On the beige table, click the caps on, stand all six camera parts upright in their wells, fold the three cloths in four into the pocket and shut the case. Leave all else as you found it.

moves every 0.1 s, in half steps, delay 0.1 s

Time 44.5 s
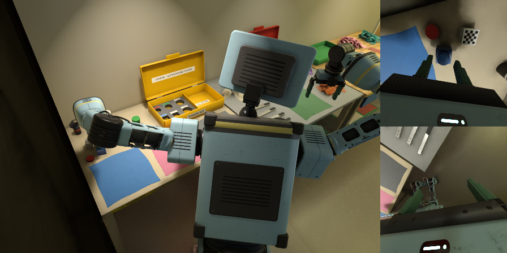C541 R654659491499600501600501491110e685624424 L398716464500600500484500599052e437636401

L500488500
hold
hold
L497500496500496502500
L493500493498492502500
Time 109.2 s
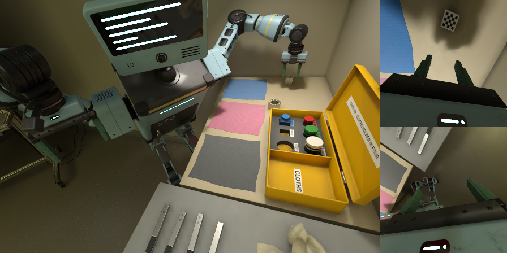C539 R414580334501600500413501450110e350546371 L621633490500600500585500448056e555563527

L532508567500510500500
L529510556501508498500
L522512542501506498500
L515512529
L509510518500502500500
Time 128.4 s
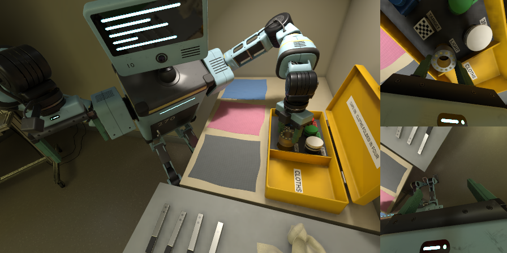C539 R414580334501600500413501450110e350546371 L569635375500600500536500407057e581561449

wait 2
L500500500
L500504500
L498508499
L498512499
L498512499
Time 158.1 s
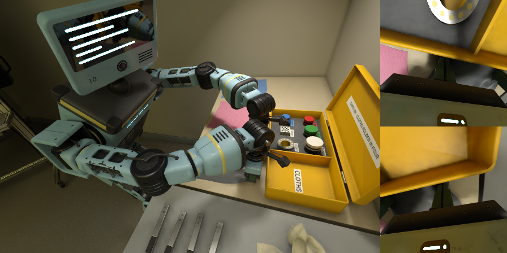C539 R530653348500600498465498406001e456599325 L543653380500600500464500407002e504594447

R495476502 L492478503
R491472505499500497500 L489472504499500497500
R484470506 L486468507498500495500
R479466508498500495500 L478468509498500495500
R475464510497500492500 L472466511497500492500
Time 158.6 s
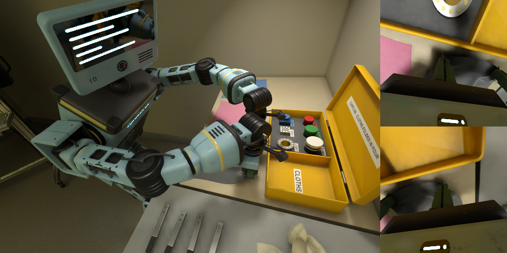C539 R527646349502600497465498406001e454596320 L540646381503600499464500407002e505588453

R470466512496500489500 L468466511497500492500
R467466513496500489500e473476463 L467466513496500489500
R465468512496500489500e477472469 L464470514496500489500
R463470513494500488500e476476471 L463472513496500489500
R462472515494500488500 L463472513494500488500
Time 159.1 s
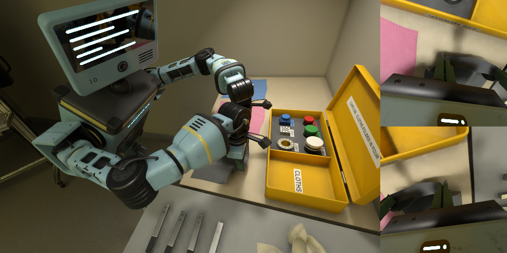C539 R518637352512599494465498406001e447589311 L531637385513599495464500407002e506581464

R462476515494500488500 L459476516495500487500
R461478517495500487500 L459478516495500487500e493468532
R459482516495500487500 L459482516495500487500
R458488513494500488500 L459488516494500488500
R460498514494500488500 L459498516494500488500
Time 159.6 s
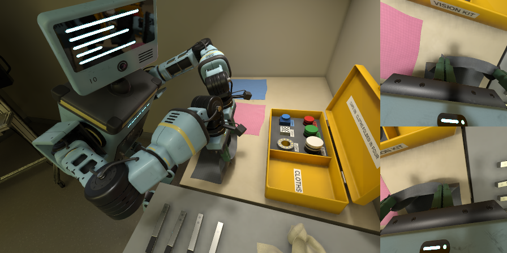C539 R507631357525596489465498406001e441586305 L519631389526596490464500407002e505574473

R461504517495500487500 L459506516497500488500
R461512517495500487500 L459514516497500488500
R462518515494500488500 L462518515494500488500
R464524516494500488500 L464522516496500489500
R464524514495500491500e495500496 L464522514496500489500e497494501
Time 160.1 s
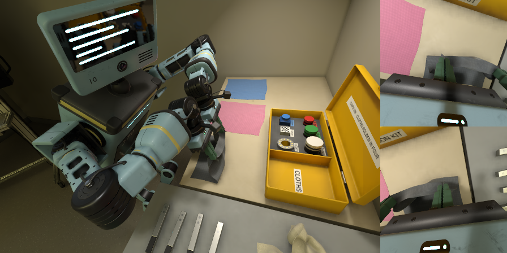C539 R496634361537592484465498406001e438586301 L508634393537592486464500407002e504573476

R470520512497500492500 L468518511497500492500
R477514511497500492500 L475514510499500493500
R483510507 L483512507498500495500
R489506504499500497500 L489508504
R495504502
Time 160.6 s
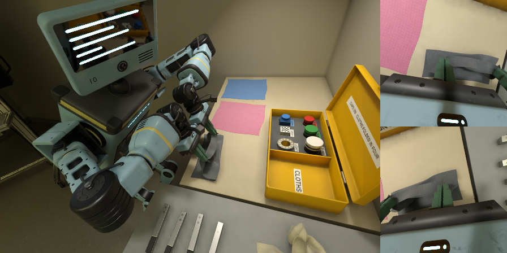C539 R489638364543589482465499407001e437587301 L502638396543589483464500407002e504572476

hold
hold
hold
R504496497497500496500 L503496499498500495500
R508492497496500494500 L508492497497500492500
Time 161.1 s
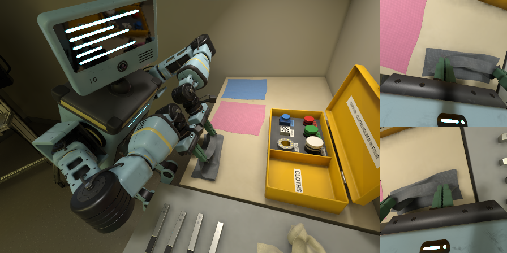C539 R489638364544588482465498407001e437587301 L502638396545588483464500407002e504572476

R513484495494500488500 L512484494495500487500
R517476493493500481500 L517478493493500481500
R522470491490500475500 L522472491492500476500
R526468488489500472500 L527466491491500473500
R528468489489498472500 L528468489490500471500
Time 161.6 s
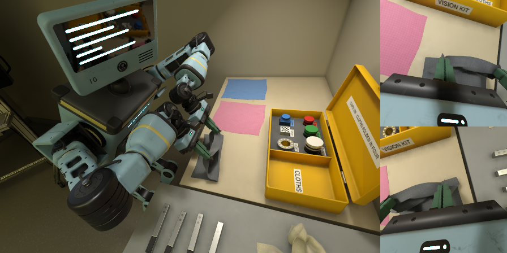C539 R495632362559577476464498407001e437584301 L507631394560577477464500407002e503569476

R528470489488498470500e497486501 L526472488488500470500e504510495
R526476488488500470500 L526476488488500470500e507514495
R525480490490500471500 L527480491490500471500
R525482490488500470500 L525482490490500471500
R525486490487500472500 L524486492489500472500
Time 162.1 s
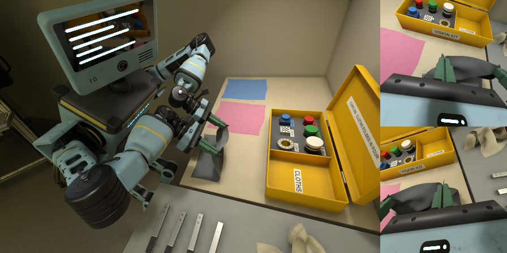C539 R502625359578554470465498406001e437583302 L514625391578554470465500406002e503571473

R522488491490500475500 L521488492490500475500
R517490493492500479500 L518490495492500479500
R512492494493500486500 L511492496494500484500
R508496497495500491500 L508496497498500490500e497496492
Re501494503
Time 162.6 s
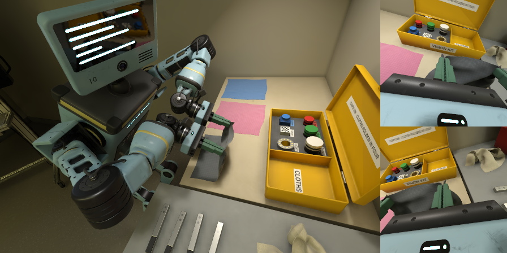C539 R506622357586538467465498406001e438585302 L518622390587538467464500407002e504571471

L500498500498500499500
R500498500 L500498500
hold
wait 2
R497502501 L497502501
R492506503501500498500 L492506503
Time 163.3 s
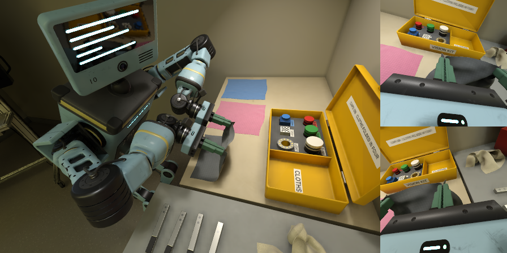C539 R506622357586538467465498406001e438584302 L518622390587537467464500407002e504571471

R487512505499500497500 L487512505501500498500
R483516507499500497500 L483516507499500497500
R478522509497500496500 L478520509498500495500
R473526509497500496500 L473524509
R471528510498500495500 L471528510498500495500e499514469
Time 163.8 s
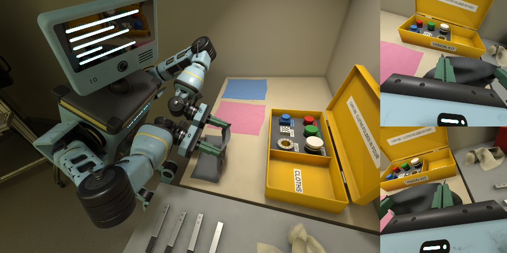C539 R501627359587535466465498406001e440587304 L514626391588535466464500407002e505575467

R470528512497500492500 L470530512497498492500
R470528512497500492500 L470528512497500492500
R470530512496500494500e520520523 L468528511498500495500
R470528512496500494500 L468528511498500495500
R469528514498500495500 L468530511498500495500
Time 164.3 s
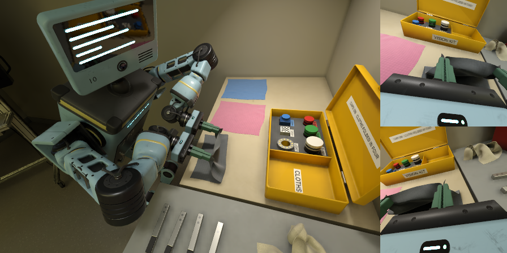C539 R493634362590528466465498406001e445593308 L505634395589529466464500407002e505581458

R469532514e523516526 L471530510500500496500e495526460
R470530517499500497500e535458557 L471530510e485506453
R471526515e539422585 L470528512e473480441
R472524513e534426592 L472524513498498499500e464468432
R475524510e526450581 L476522508e467474440
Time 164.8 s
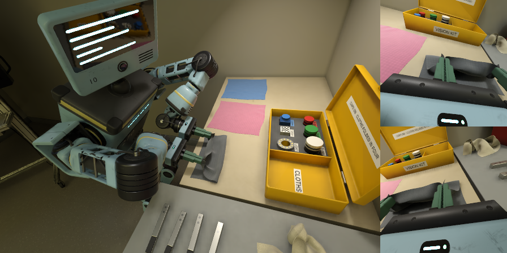C539 R485642365591525466465498406001e454583325 L497642398590526466464500407002e500580444

R481520507e518470564 L481520507e470484452
R487512505e512482545 L487514505e481490471
R491508505500500500500e507492528 L491508505e487496481
Re503498512 L496504503
R500502500
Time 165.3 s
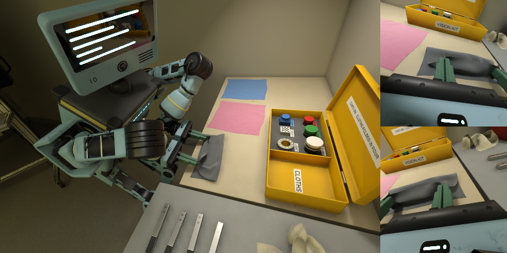C539 R480646367590526466465498406001e457579336 L493646399590526466465500406002e495578436

hold
hold
hold
R502500501 L502500501 B499500500
R506500501 L506500501 B498499500
R511500501 L511500501 B496498500
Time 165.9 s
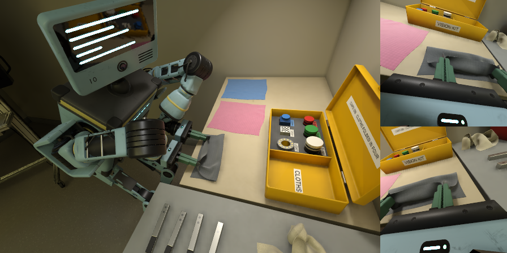C539 R481647367590526465465498406001e456579336 L493646399590526466465500406002e495577437

R513500500 L513500500 B493497500
R517498501 L517498501 B491496500
R519498502 L519498502 B490495500
R523500502 L523500502 B489495500
R526500501e497490501 L526500501e500486513 B488495500
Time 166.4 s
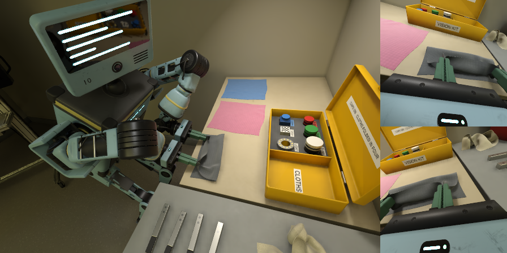C539 R480646367590526465465498406001e450578334 L493646399590526466465500406002e491576440

R528500502e497488501 L528500502 B487494500
R528500502e497492501 L530500503 B487493500
R530500501e498494499 L530500503 B486493500
R530500501e498494499 L530500501 B486493500
R530500503 L530500503 B486494500
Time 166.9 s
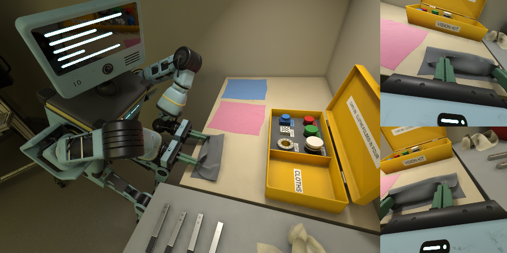C539 R480647367590526465465498406001e441576334 L492646399590526466465500406002e484572444

R530500503 L530500503 B486494500
R528498502 L528500502 B487494500
R526500501 L526500501 B488494500
R524500500 L523500502 B489495500
R521500501 L521500503 B490495500
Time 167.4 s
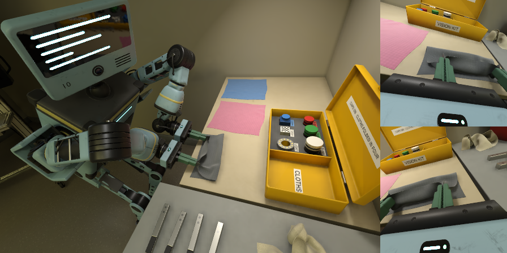C539 R480646367590526465465498406001e434576333 L492646400591526466465500406002e477570449

R517500501e500494504 L517500501e497492505 B492496500
R513500502 L515500501 B493497500
R511500501 L511500501 B495498500
R506500501 B497499500
L504500502
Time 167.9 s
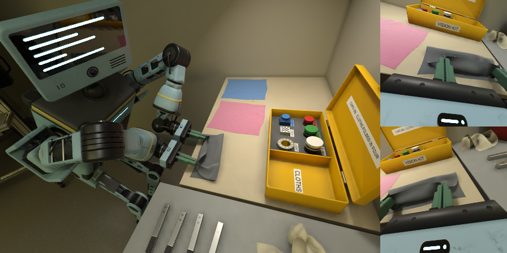C539 R480646367590526466465498406001e430575334 L492646400590526466465500406002e474569451

hold
hold
hold
R500500500499500497500e502508496 L500500500499500497500e505508503
R500500500498500495500e503518493 L500500500498500495500e508518502
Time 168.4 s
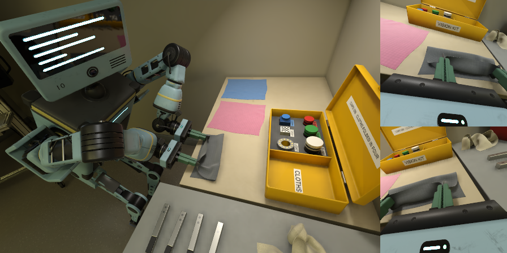C539 R480646367590525466465498406001e430576333 L492646400591525466465500406002e474570451

R500500500495500491500e507524495 L500500500495500491500e511526501
R498500499495500487500 L498500499495500487500e512534497
R498500499493500481500 L497500501495500482500e515540496
R500498500492500480514 L497500501493500481514e516550499
R499498502492500480505e513528515 L499500502492500480505e516552503
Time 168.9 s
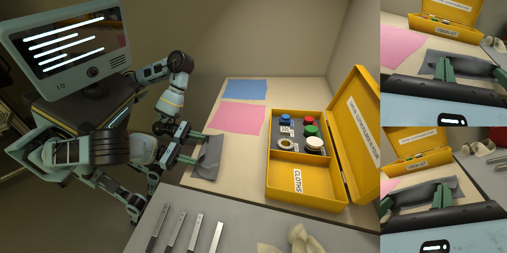C539 R480646367593511465465498406006e433582336 L492646400593512465465500406009e478580451

R497500501493500483500e509536504 L497500501493500481500e514550502
R497500501496500489500 L498500499496500489500
Le520552545
R500500500499500497497 Le525568568
Le518560560
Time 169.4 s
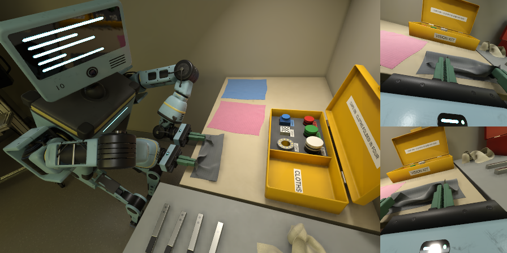C539 R479646367594501465465498406001e434587336 L491646400594503466466500406004e482594459

R500500500500500500505 L500500500e509558546
L498502499e508558548
Le504560548
R500500500 Le499560544
Le495560542
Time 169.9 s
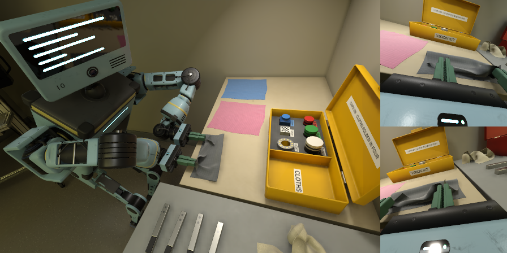C539 R479646367594501465465498406003e434587336 L492646400594503466466500406004e484610472

L498500499e492560540
Le489560537
Le485560535
Le482560533
Le478560532
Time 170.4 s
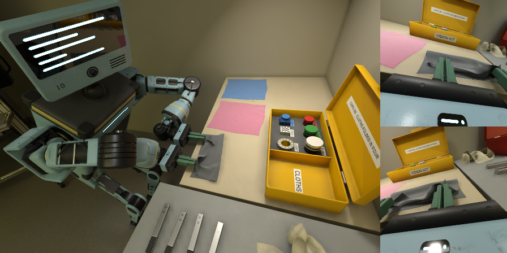C539 R479646367594501465465498406003e434587336 L491646400594503466466499406004e481626482

L500502500e476560531
Le472560526
Le470560526
L498500499e467558522
Le464558520
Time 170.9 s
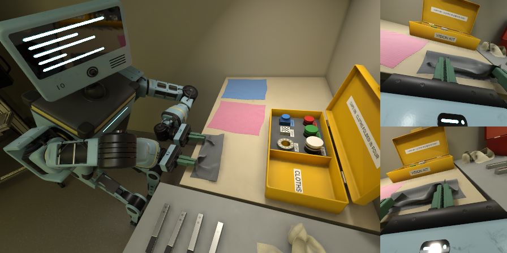C539 R479646367594501465465498406003e434587336 L492646400594503466466500406004e473643489

Le460558519
L500500500501502498500e459556516
Le456554512
L498500499e452552508
L498500499498500499500e447552504
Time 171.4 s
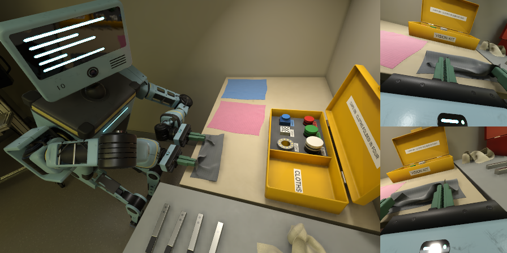C539 R479646367594501465465498406003e434587336 L492646400594503465465500406004e461658493

R500500500499500497507 L498500499497500496507e454544503
R497500501498500495500e502516496 L497500501497500492500e474524503
R496502503496500494514e504514502 L496500500497500492509
R496502500498500495500e505498522 L495500502498500495500
R495500502500500496508e506482534 L495500502499500497507
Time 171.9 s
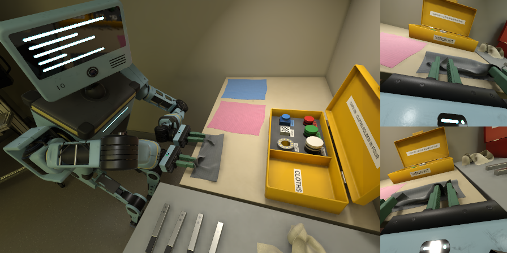C539 R479646367594497465465498406017e435588338 L491646400594497466466500406018e454664494

R494500504e503484530 L495502502
R496500503500500500506e501490521 L495502502500500500506
R495500502e501490516 L495500502
R492498503501500503504e499490511 L492498503499500502504
R488498506502500505500e498490504 L488500506502500505500
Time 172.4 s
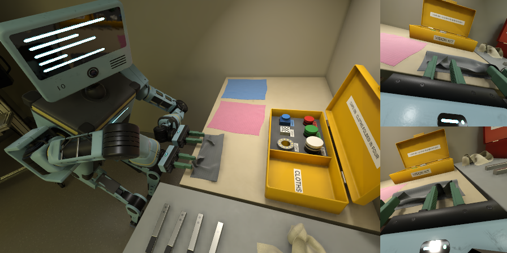C539 R477646368594497465465498406035e435584344 L489646401594497466466500406035e454664494

R483500507503500508504 L484500506505500509504
R480498508504500511500 L480494506504500511500
R483498507504500511500 L482498505504500511500e507494495
R490498502 L489498504e531472495
R497498501501500503500 L499500502e546456496
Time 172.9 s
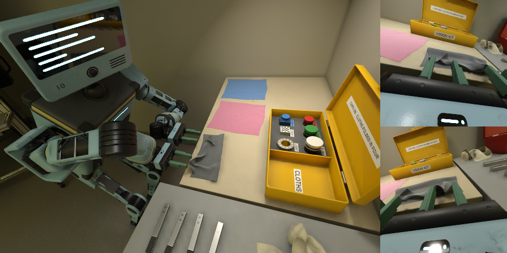C539 R473646370593505465465498406039e434582342 L485645403594506465465500406039e456662493

Le547452494
L502500501e546450491
Le544450488
Le543448485
Le539448483
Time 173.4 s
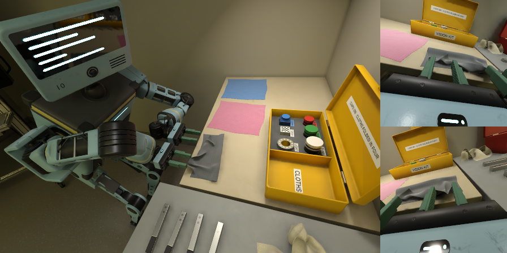C539 R473646370593506465465498406039e434582342 L485646403594505465465500406039e469649490

L502500501e535448482
Le532448480
Le530446479
Le528444474
L500500500499498502500e526444473
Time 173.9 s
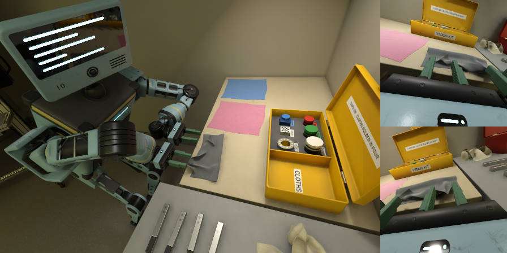C539 R473646370593506465465498406039e434582342 L485646402593505465465500406039e478634485

L499498502501498503500e521448475
R492498503503500508500 L492496503505500509500e513466486
R483494503507500517500 L486494507507500517500
R481486498509500522500 L487488505507498523500
R486484493510500525500e475456459 L492486503509498527500
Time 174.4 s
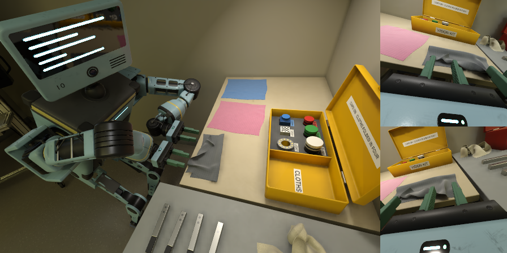C539 R470644370592517465465498406039e432578338 L483644403592517466466500406039e481626482

R491480487511500528500e466450450 L500484500510500529500
R494476484512500530500 L503480499510500529500
R495476482513500533500e453466427 L504478497512500530500e508474502
R493476481513500533500e450484419 L504478497511500532500e507472503
R493474481512500530500e451498421 L505480498511500532500e505472503
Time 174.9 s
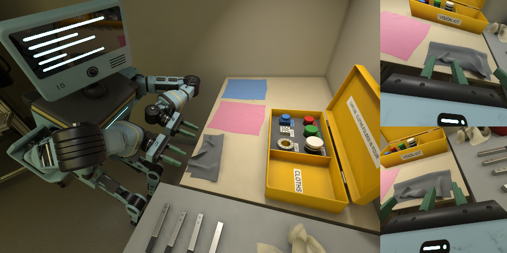C539 R468638366583546468465498406039e421568320 L483639403583546469466500406039e482620483

R493474481512500530500e452506428 L504480500511500532500e507462503
R493474481511502532500e456510435 L503478499511500532500e508450502
R492474480512502530500e458512444 L503476499512500530500e506444501
R485474475514500531500e455506450 L504480497511498532500e506446501
R482474469514500531500e454510449 L506482492509496531500e504448497
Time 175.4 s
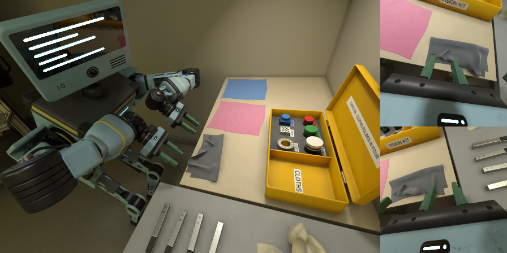C539 R465631360565571474465498406039e408570303 L484633403566572476466500406039e484608483

R474472457512500530500e448518446 L511484487508492530500e502450492
R468474447510500529500 L515486483507490532500e502456487
R463472438511500528500 L518488477507488532500e501458480
R460470434511500528500e434518453 L518490476506486529500e498462472
R457472433511500528500e443530457 L517490475504486529500e500466471
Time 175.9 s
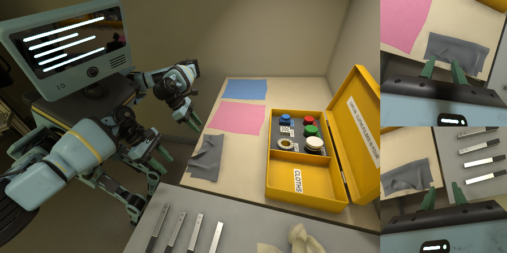C539 R456623345543589483465499406039e392574289 L488629398544589487476497403039e484595478

R457474433510500529500 L517488475504486529500e498476468
R458472431510500529500 L518488476506486529500e498490462
R457470433510500529500 L518488476506486529500e498492459
R457470433511500528500 L517490473504486529500e496486463
R458470435509500527500 L519488474504486529500e493476463
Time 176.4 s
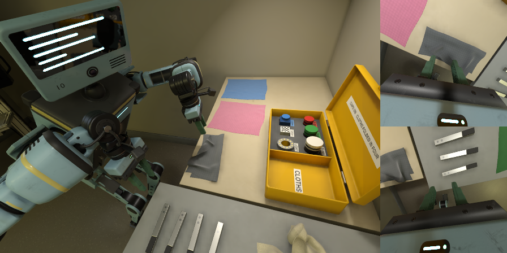C539 R445615327518598492465499406039e377578281 L493626391518598496490497401039e483591468

R461474442508502524500 L517488479505488527500e493484463
R469476450508502521500 L513488482503490521500e494492466
R480484464506500516500 L509494486502492514500e495492473
R486490478502500510500 L507496490503494508500e496488485
R492496489
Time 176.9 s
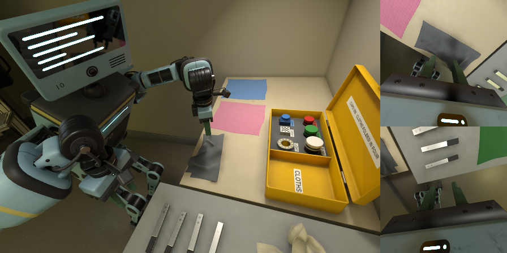C539 R437609315501600498465499406039e372578280 L496624386500600500499500400039e482587460

R497498496499500502500
R502498501 L500498500
hold
hold
hold
R504502502500498500500 L501502503499504502500
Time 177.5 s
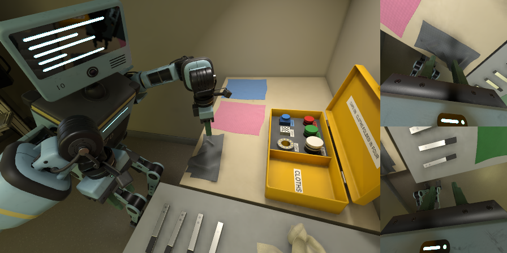C539 R437609314500600498465498406039e372578280 L496624386500600500500500400039e482587460

R508504506500496500503 L503502504499506502503
R515506511500490500500 L505504504500512500500
R522506515500486500494 L505506507500518500494
R530510521500482500500 L506506510500522500500
R534512525500478500500 L508508511500526500500
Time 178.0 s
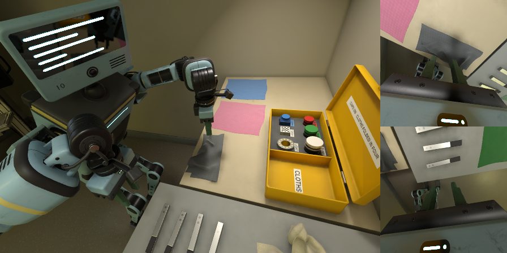C539 R442611318500600498475498403036e378578281 L497625387499600500486500401036e482588461

R538512527500476500500 L509510513500530500500
R541512526501476498500 L511510514500532500500
R542514529503476499500 L511508514500532500500
R542514529502476501497 L509508513500532500503
R540514528500474500507 L509510513500532500500
